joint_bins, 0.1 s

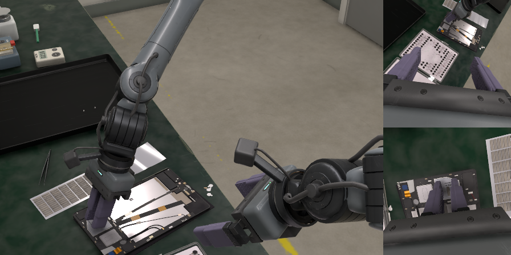R joints 28 12 -57 49 -15 -36 -123, 543 -115 787, 41 8 -91, 19 -98 0, 18. L joints 0 48 -20 107 -54 -7 -142, 416 183 1024, 29 -69 -66, -88 -46 9, 94. Torso joints 632. Base. Camera 690 651 1580, -34 -72 -60, -90 43 -1

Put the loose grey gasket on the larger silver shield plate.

128 129 128 129 128 127 128 48 128 128 128 128 128 128 128 255 128 128 128 128
